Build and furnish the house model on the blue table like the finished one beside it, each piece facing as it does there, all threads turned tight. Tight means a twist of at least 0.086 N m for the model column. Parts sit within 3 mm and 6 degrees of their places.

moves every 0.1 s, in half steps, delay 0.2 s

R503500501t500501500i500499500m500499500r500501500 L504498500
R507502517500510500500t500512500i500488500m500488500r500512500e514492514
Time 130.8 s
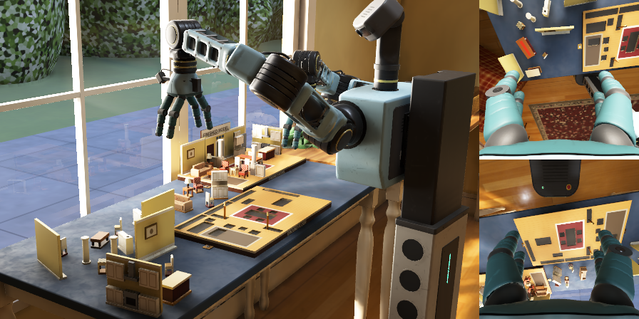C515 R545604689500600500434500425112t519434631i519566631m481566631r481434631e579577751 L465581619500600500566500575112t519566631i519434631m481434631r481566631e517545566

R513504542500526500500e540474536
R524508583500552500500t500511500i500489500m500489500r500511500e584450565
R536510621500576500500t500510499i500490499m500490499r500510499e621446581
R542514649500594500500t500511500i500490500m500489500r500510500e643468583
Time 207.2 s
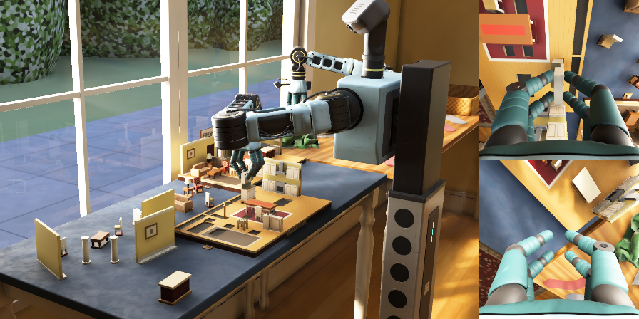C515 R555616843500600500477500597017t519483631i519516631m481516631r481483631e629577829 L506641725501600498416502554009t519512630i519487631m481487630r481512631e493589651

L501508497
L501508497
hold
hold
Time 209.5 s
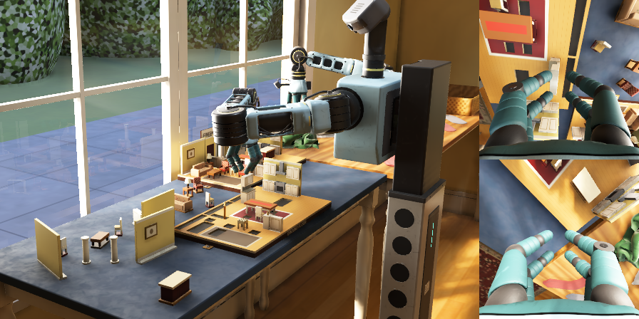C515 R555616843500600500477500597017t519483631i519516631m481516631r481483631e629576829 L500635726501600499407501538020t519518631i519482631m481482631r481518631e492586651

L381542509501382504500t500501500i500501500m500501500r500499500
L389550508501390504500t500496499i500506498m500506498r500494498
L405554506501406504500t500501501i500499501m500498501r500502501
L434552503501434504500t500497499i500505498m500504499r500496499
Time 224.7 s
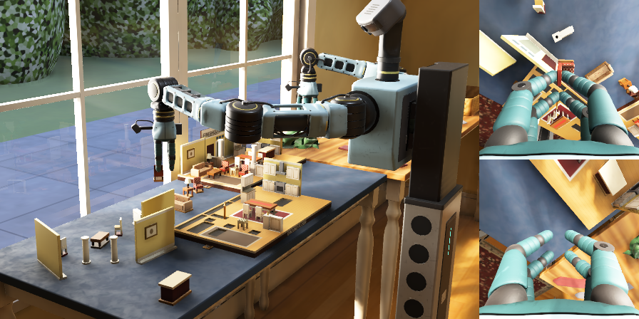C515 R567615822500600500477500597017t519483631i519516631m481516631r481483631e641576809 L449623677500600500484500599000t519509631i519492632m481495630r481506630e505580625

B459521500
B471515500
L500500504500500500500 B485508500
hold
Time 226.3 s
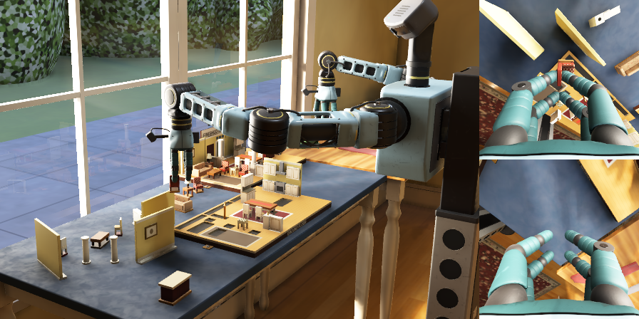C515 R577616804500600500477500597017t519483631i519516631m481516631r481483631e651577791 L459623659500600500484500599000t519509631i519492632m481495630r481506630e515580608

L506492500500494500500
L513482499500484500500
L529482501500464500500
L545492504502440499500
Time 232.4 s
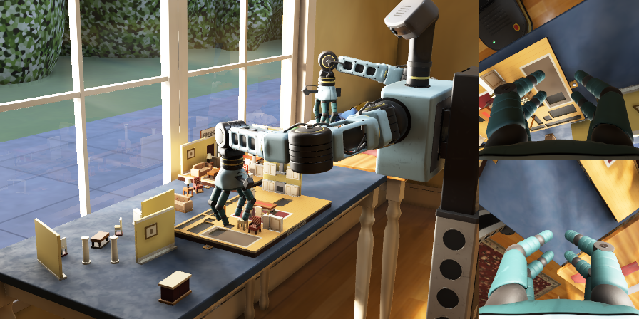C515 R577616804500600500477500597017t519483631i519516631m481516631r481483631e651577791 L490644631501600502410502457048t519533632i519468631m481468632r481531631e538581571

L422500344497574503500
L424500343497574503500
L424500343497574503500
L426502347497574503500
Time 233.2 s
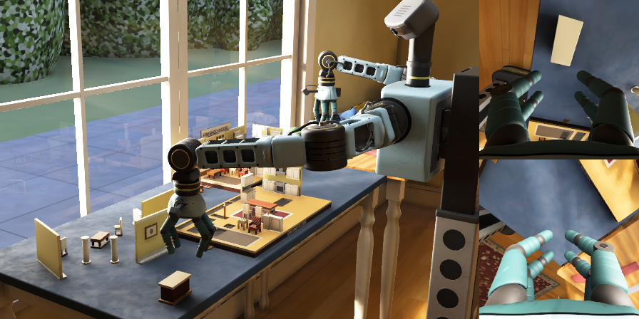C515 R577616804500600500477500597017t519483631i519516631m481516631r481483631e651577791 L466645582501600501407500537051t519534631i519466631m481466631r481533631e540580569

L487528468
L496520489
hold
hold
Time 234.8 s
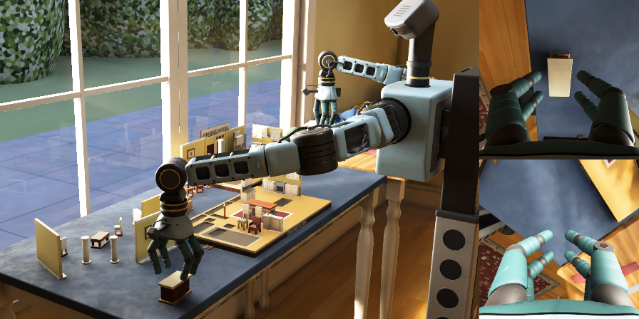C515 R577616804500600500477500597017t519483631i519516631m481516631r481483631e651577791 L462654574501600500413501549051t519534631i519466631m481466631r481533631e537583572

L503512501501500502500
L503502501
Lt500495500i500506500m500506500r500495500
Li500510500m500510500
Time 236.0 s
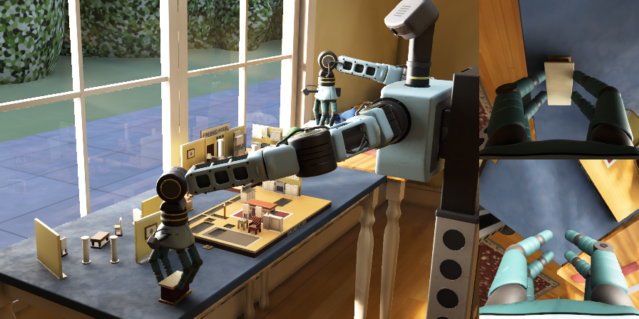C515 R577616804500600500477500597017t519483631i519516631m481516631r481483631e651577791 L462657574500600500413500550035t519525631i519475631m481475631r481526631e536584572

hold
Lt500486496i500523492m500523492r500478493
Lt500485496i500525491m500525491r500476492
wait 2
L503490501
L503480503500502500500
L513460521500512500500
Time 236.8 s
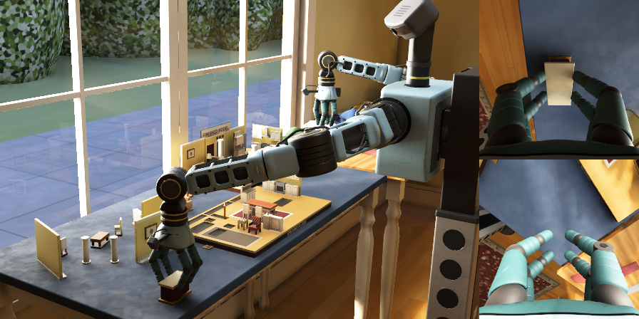C515 R577616804500600500477500597017t519483631i519516631m481516631r481483631e651577791 L462657574500600500413500550034t519525630i519475631m481475631r481526631e536583572

L524446544500526500500
L542444584500550500500
L559452616500572500500
L572462642500588500500
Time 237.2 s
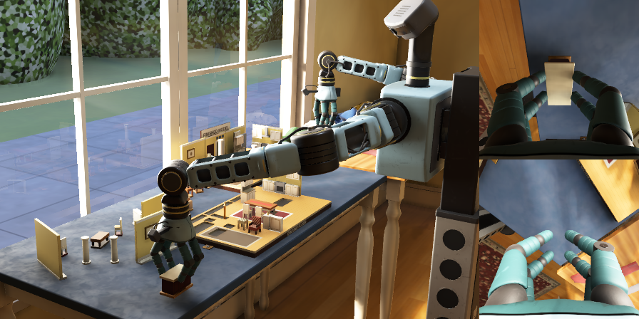C515 R577616804500600500477500597017t519483631i519516631m481516631r481483631e651577791 L464651578500600500418500557034t519525630i519475631m481475631r481526631e540581569

L576470653500594500500
L578476658501596497500
L581478659501598497500
L581478659501598497500
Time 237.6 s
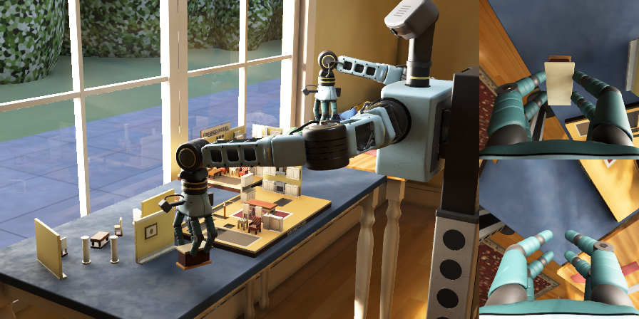C515 R577616804500600500477500597017t519483631i519516631m481516631r481483631e651577791 L474645601499600499454500589034t519525630i519475631m481475631r481526631e543578567

L581478659501598497500
L581478659501598497500
L581478659501598497500
L578478658501598497500e433532570
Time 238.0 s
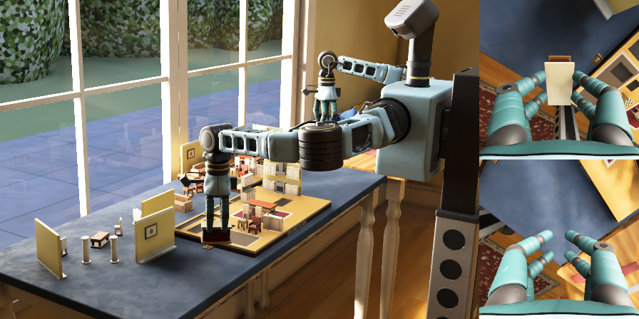C515 R577616804500600500477500597017t519483631i519516631m481516631r481483631e651577791 L487642627499600499507501600034t519525630i519475631m481475631r481526631e537581571

L578478658501598497500e428528585
L578478658502598499500
L580478657502598499500
L580478657502598499500
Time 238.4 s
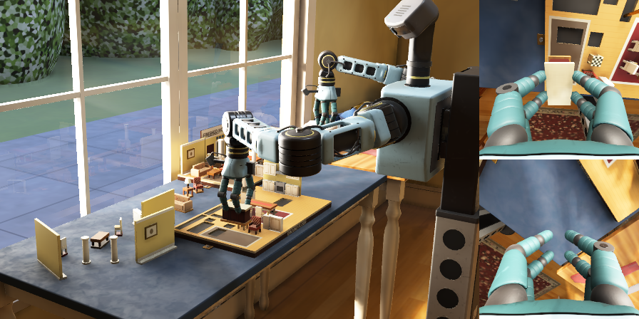C515 R577616804500600500477500597017t519483631i519516631m481516631r481483631e651577791 L500638653500600499559501581034t519525630i519475631m481475631r481526631e526586584

L580478657501598497500
L580478657501598497500
L580478657501596497500
L579476656502596499500
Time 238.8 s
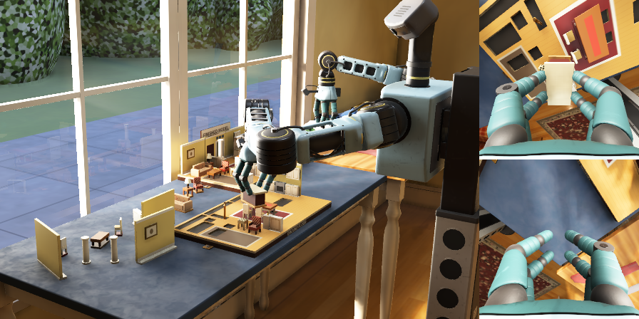C515 R577616804500600500477500597017t519483631i519516631m481516631r481483631e651577791 L512635680500600499593501536034t519525630i519475631m481475631r481526631e516590608

L579480654502596499500
L575496649502594499500
L570520638502586499500
L556552607504566499500
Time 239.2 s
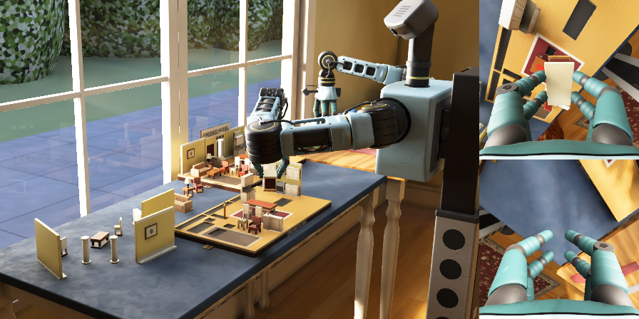C515 R577616804500600500477500597017t519483631i519516631m481516631r481483631e651577791 L525632706500600498598500482034t519525630i519475631m481475631r481526631e515590635

L538578573504546500500
L519588538504526500500
L508582514
L501562502
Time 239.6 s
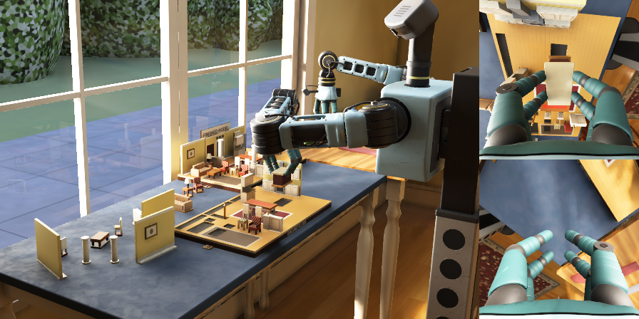C515 R577616805500600500477500597017t519483631i519516631m481516631r481483631e651577791 L534640723500600499585500447034t519525630i519475631m481475631r481526631e519593649

L499540498
L501522497
L501512497
hold
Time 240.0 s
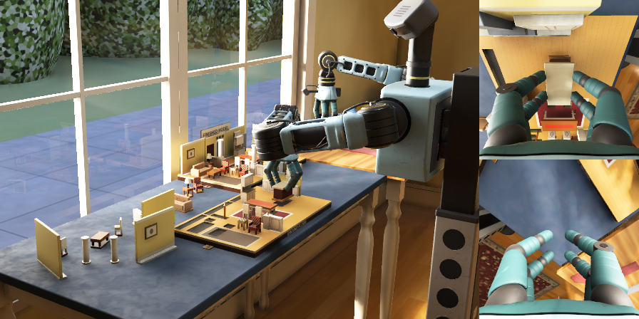C515 R577616804500600500477500597017t519483631i519516631m481516631r481483631e651577791 L534650725500600500583500444034t519525630i519475631m481475631r481526631e520597649

hold
hold
hold
hold
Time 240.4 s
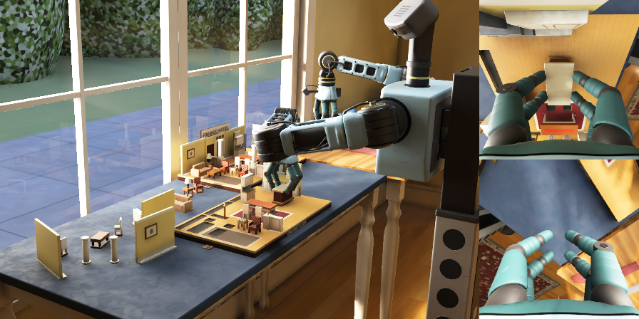C515 R577616804500600500477500597017t519483631i519516631m481516631r481483631e651577791 L534652725500600500583500444034t519525630i519475631m481475631r481526631e520597649

hold
hold
L500498494
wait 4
L499500496
L498502494
L498504494
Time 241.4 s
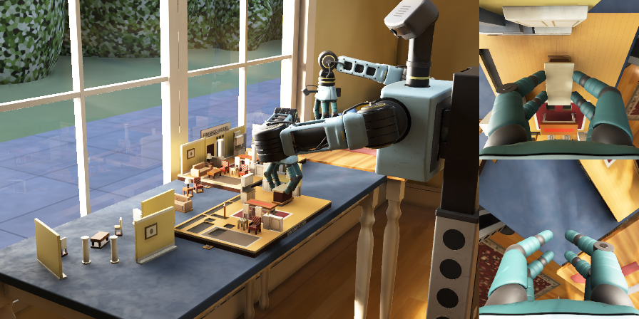C515 R577616804500600500477500597017t519483631i519516631m481516631r481483631e651577791 L534651724500600500583500444034t519525630i519475631m481475631r481526631e520597649

L500506496
L501506497
L501506497
hold
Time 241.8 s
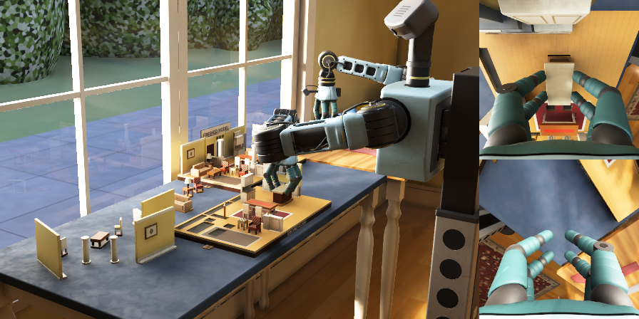C515 R577616804500600500477500597017t519483631i519516631m481516631r481483631e651577791 L534653724500600500583500445034t519525630i519475631m481475631r481526631e520597648

hold
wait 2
L501502497
L501506497t500490497i500520493m500519493r500482494
Lt500496499i500507498m500507498r500494498
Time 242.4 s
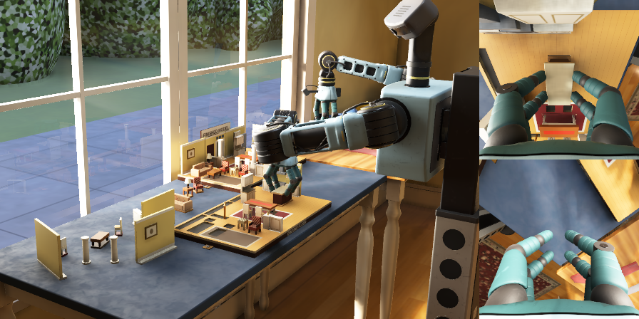C515 R577616804500600500477500597017t519483631i519516631m481516631r481483631e651577791 L534653724500600500583500445034t519525630i519475631m481475631r481526631e520598648

Lt500501500i500499500m500499500r500501500
Lt500503500i500497500m500497500r500503500
Lt500504500i500496500m500496500r500504500
hold
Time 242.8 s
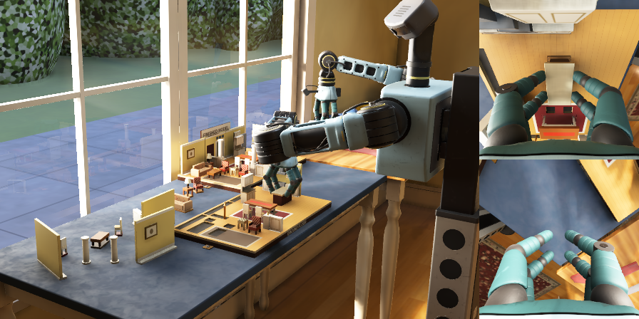C515 R577616804500600500477500597017t519483631i519516631m481516631r481483631e651577791 L534654724500600500583500445037t519527630i519474631m481474631r481527631e520598648

Lt500501500
Lt500501500i500498500m500497500
L501494497m500498500
L501476497
L501452497
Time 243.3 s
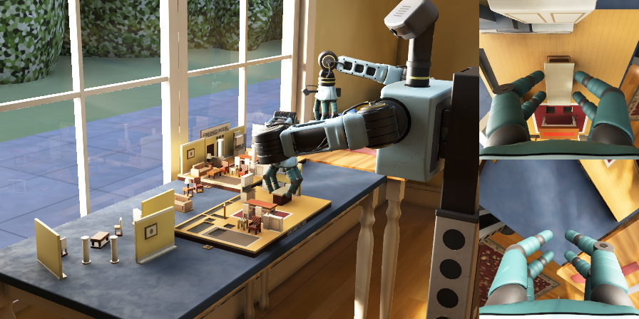C515 R577616804500600500477500597017t519483631i519516631m481516631r481483631e651577791 L534654724500600500583500445044t519530630i519470631m481470631r481531631e520598648

L499424498t500501501
L499408498
L501410497
L501424497
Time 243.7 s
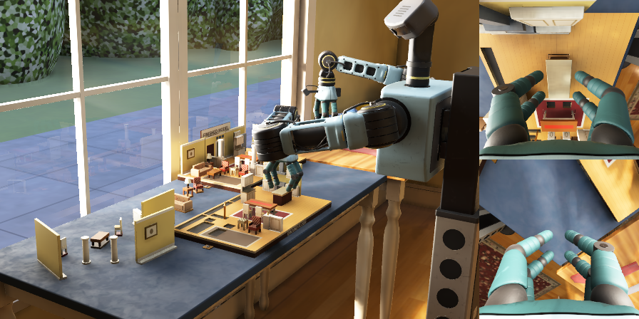C515 R577616804500600500477500597017t519483631i519516631m481516631r481483631e651577791 L534646724500600500583501444046t519531631i519470631m481469631r481531631e519594649

L501452497
hold
hold
hold
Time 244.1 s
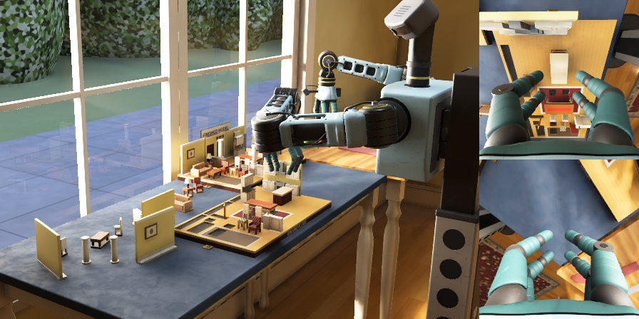C515 R577616804500600500477500597017t519483631i519516631m481516631r481483631e651577791 L534634724499600500583501444046t519531631i519470631m481469631r481531631e519589649

hold
B502502500
B509507500
B519516500
B529524500
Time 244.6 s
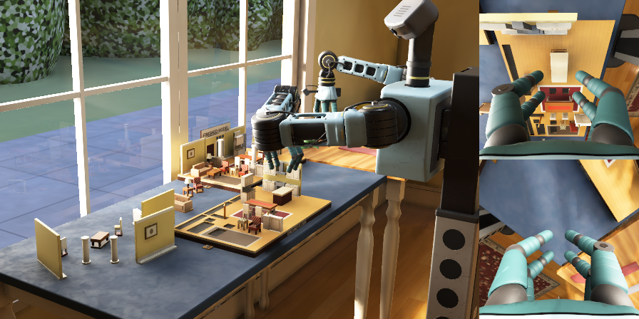C515 R577616804500600500477500597017t519483631i519516631m481516631r481483631e649577791 L534634724499600500583501444046t519531631i519470631m481469631r481531631e517589649

B537532500
B544537499
B548540499
B550542499
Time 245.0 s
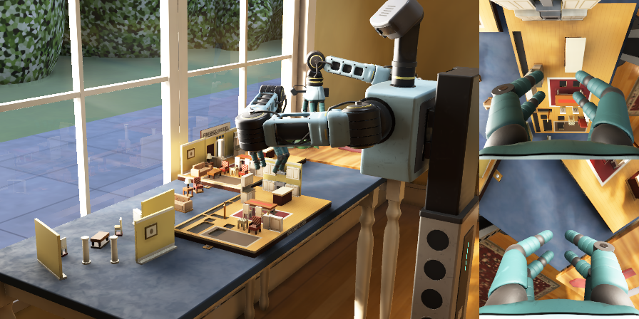C515 R560616802500600500477500597017t519483631i519516631m481516631r481483631e630577788 L516634722500600500583500445046t519531631i519470631m481469631r481531631e498589647

B550542500
B548540500
B544537500
B537532500
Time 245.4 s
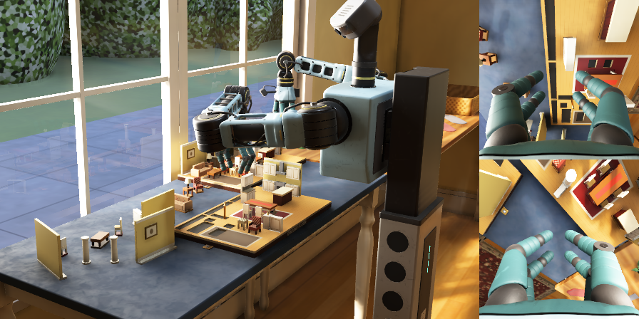C515 R533616799500600500477500597017t519483631i519516631m481516631r481483631e604577785 L490634719500600500583500444046t519531631i519470631m481469631r481531631e471589644

B529525500
B520517500
B510508500
hold
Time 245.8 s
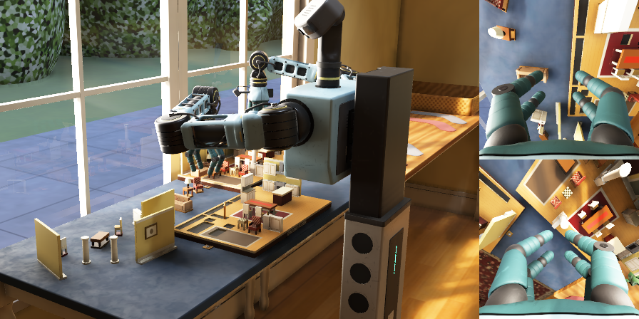C515 R513616796501600500477500597017t519483631i519516631m481516631r481483631e587577783 L470634716500600500583500444046t519531631i519470631m481469631r481531631e454589642

hold
hold
hold
hold
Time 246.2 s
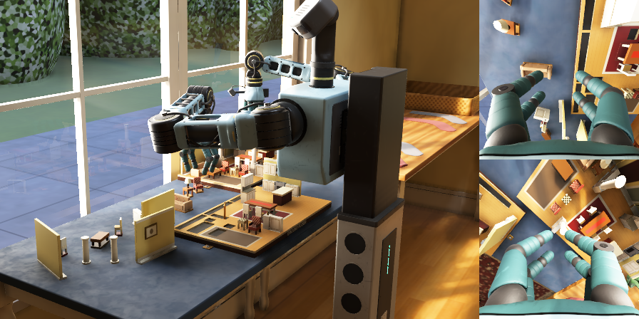C515 R513616797500600500477500597017t519483631i519516631m481516631r481483631e586577783 L470634716499600500583501444046t519531631i519470631m481469631r481531631e454589642

hold
hold
hold
L488488487500490500500
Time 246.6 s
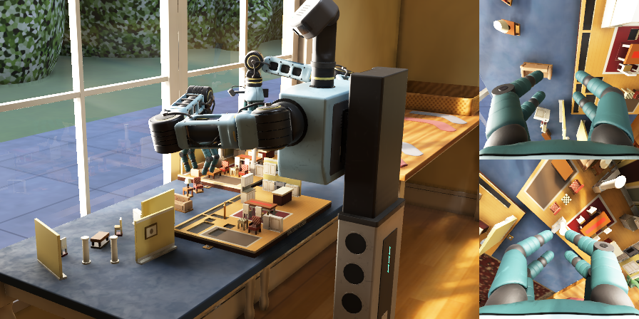C515 R512616797500600500477500597017t519483631i519516631m481516631r481483631e586577783 L469634716500600500583500444046t519531631i519470631m481469631r481531631e454589642

L471482475500478500500
L439492451500452500500
L411510428500430500500t500495500i500505500m500505500r500495500
L386530408500408500500
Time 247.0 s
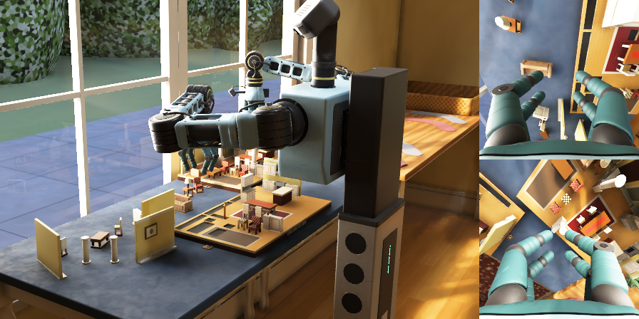C515 R512616797500600500477500597017t519483631i519516631m481516631r481483631e586577783 L466632714500600500587500450046t519531631i519470631m481469631r481531631e452588638

L373540398500398500500t500494500m500505500
L369546393500394500500t500495500i500504500m500505500r500496500
L372550396500396500500t500495499i500507499m500507499r500493499
L386552408500408500500t500498500i500502500m500502500r500497500
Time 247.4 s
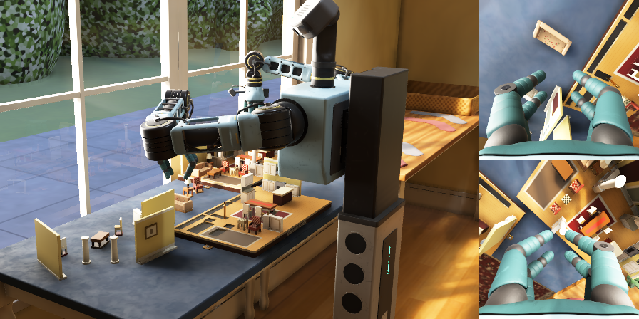C515 R512616797500600500477500597017t519483631i519516631m481516631r481483631e586577783 L448637700500600500600500499037t519526631i519474631m481474631r481526631e449591622

L405552424499424503500r500499500
L438550447499450503500
L464544469499472503500
L486530486501488502500
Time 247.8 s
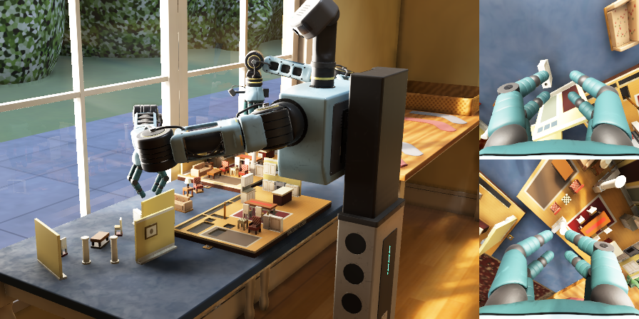C515 R512616796500600500477500597017t519483631i519516631m481516631r481483631e586577783 L429646686501600500587499549030t519523631i519477631m481477631r481523631e450594611

hold
L501506497
L501500497500500500500
hold
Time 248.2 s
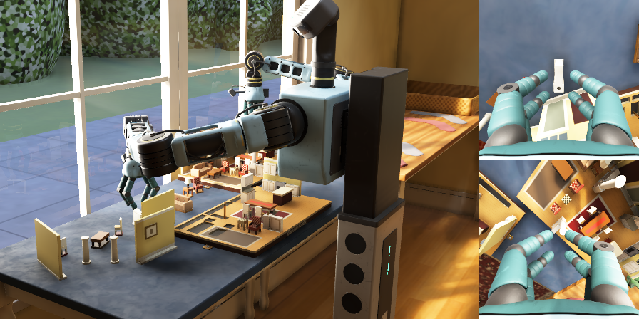C515 R512616797500600500477500597017t519483631i519516631m481516631r481483631e586577783 L426651683500600500583500556031t519523631i519476631m481477631r481523631e450595610

hold
hold
L502500499
hold
hold
L503500501
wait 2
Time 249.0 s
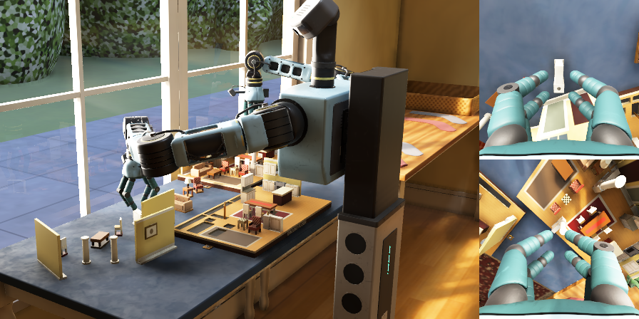C515 R512616797500600500477500597017t519483631i519516631m481516631r481483631e586577783 L426651683500600500583500556031t519523631i519476631m481477631r481523631e450595610

hold
hold
L503518497
L504534494
L504544494
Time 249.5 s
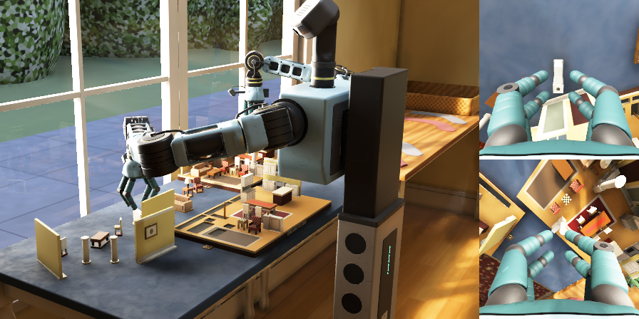C515 R512616797500600500477500597017t519483631i519516631m481516631r481483631e586577783 L426651683500600500583500556031t519523631i519476631m481477631r481523631e450595610

L502540495
L501526497
hold
hold
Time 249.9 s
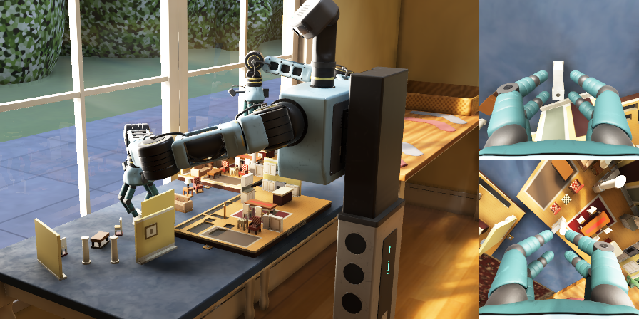C515 R512616797500600500477500597017t519483631i519516631m481516631r481483631e586577783 L427658683500600500583500556031t519523631i519476631m481477631r481523631e451598610

L501500497t500494500i500505500m500505500r500495500
Li500510500r500490500
Lt500494500m500505500
Lt500494500i500505500m500505500r500496500
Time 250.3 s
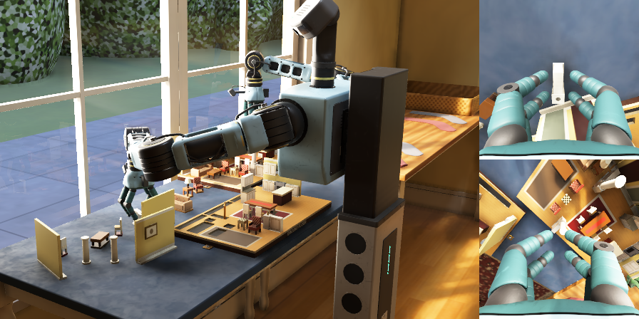C515 R512616797500600500477500597017t519483631i519516631m481516631r481483631e586577783 L427659683500600500583500556027t519521631i519478631m481478631r481522631e451598610

Li500503500m500505500r500497500
Lt500498499i500502499m500502499
Lt500496498i500507498m500507498r500492498
Lt500494496i500512495m500511495r500487495
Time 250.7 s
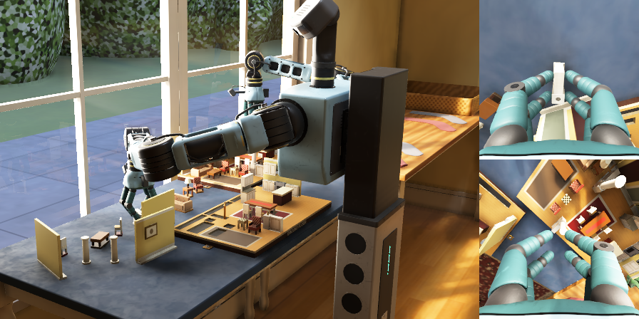C515 R512616797500600500477500597017t519483631i519516631m481516631r481483631e586577783 L427659683500600500583500556013t519514631i519485631m481482631r481516631e451598610

Lt500493497i500513495m500514495r500486494
Lt500492497i500513494m500515494r500485493
Lm500515494
hold
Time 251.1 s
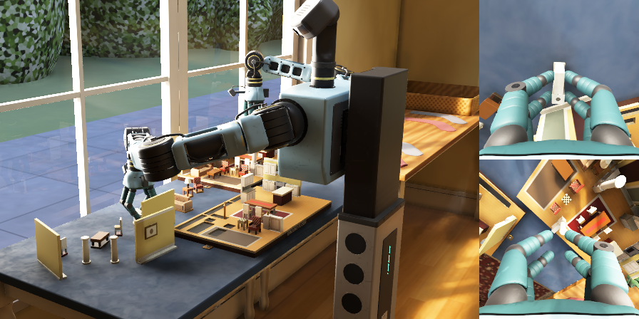C515 R512616797500600500477500597017t519483631i519516631m481516631r481483631e586577783 L426659683500600500583500556010t519513630i519487630m481483631r481514631e451598610

Lr500485494
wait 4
L501478497
L501454497
L504414499
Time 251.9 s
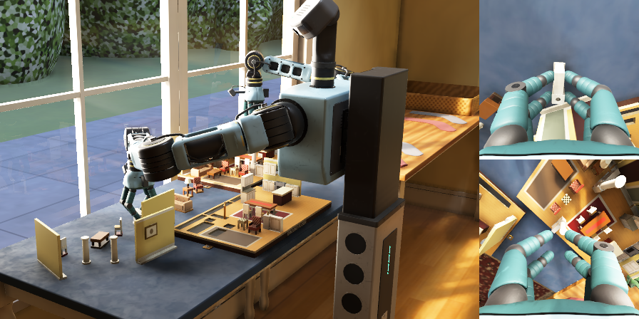C515 R512616797500600500477500597017t519483631i519516631m481516631r481483631e586577783 L427658683500600500583500556009t519513630i519488630m481483631r481514631e451598610

L513382501500498500500
L534360504500492500500
L563360507500486500500
L601384511500478500500
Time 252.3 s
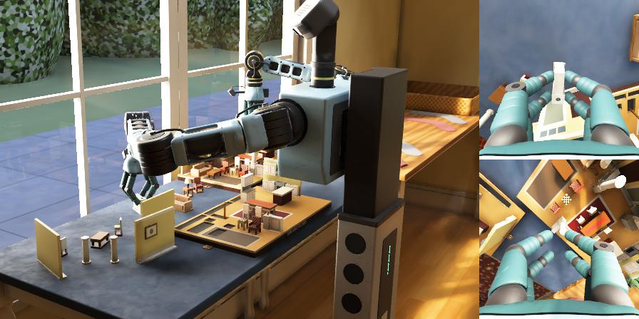C515 R512616797500600500477500597017t519483631i519516631m481516631r481483631e586577783 L428642683500600501582500557009t519513630i519488630m481483631r481514631e449592609

L635414515497472499500e494466513
L659450516497466499500e496474521
L671474518499464498500e496482534
L675496518499462498500
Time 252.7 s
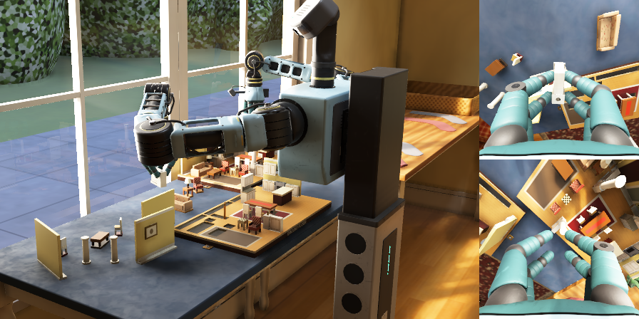C515 R512616797500600500477500597017t519483631i519516631m481516631r481483631e586577783 L447625686499600501573500568009t519513630i519488630m481483631r481514631e448586610

L671510518499464498500e499492561
L649532516499468498500e500494560
L618552511499474498500e504506552
L578566506e505522535
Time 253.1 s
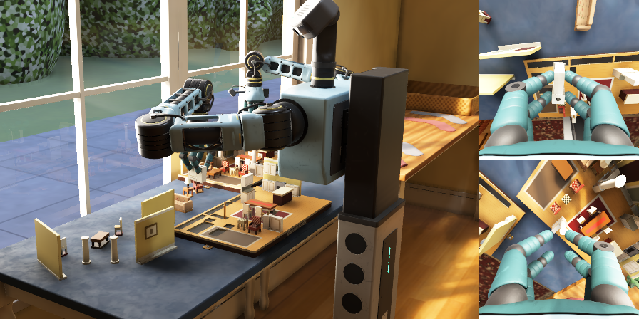C515 R512616797500600500477500597017t519483631i519516631m481516631r481483631e586577783 L475626689498600500558501582009t519513630i519488630m481483631r481514631e448585619

L541570501500492496500e505532513
L516558498501496497500e503526501
L506540498
L503522497
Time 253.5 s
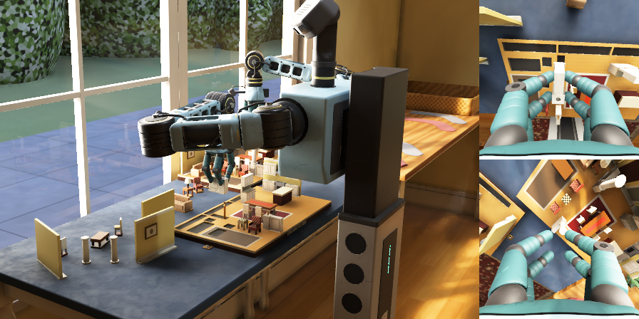C515 R512616797500600500477500597017t519483631i519516631m481516631r481483631e586576783 L484637690499600500552501586009t519513630i519488630m481483631r481514631e449588623

L501510497
L501504497
hold
hold
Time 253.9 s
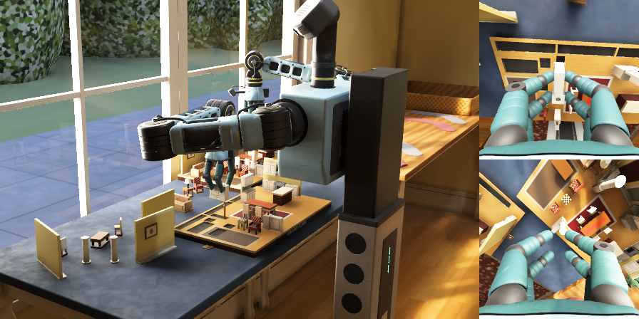C515 R512616797500600500477500597017t519483631i519516631m481516631r481483631e586577783 L484640690500600500551500586009t519513630i519488630m481483631r481514631e449590623

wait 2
L502500499
L504502500
L504504500499500498500
L504506500
L502508499
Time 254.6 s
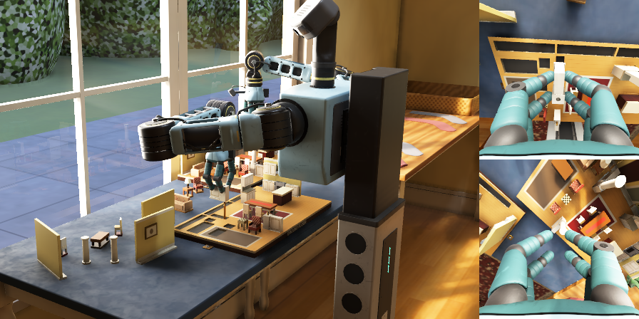C515 R512616797500600500477500597017t519483631i519516631m481516631r481483631e586577783 L485641690500600500551500586009t519513630i519488630m481483631r481514631e449590623

L501510497
L501512497
L501512497
L501514497
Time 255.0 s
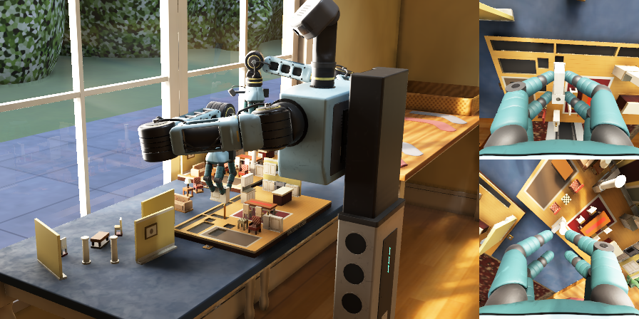C515 R512616797500600500477500597017t519483631i519516631m481516631r481483631e586577783 L485642691501600499551500586009t519513630i519488630m481483631r481514631e449591623

L501514497
L501514497
L499514498
L499514498
